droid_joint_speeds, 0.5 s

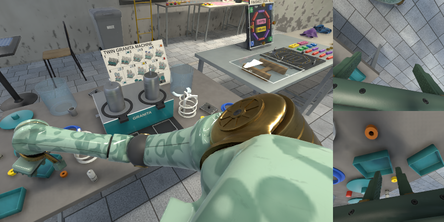R joints 56 9 -33 73 52 -93 36, 679 -120 70, 45 15 -88, -35 94 -2, 30. L joints 107 39 -86 118 134 -115 118, 442 140 245, 0 0 -100, 0 100 0, 110. Torso joints 226. Base. Head -63 41. Camera 155 -75 574, 34 -67 -66, -89 -45 0

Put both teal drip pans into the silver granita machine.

[0.03, -0.04, -0.03, -0.11, -0.05, 0.10, -0.04, 0.73, 0.00, 0.00, 0.00, 0.00, 0.00, 0.00, 0.00, 0.00, 0.000, 0.000, 0.000, 0.000, 0.00, 0.00]
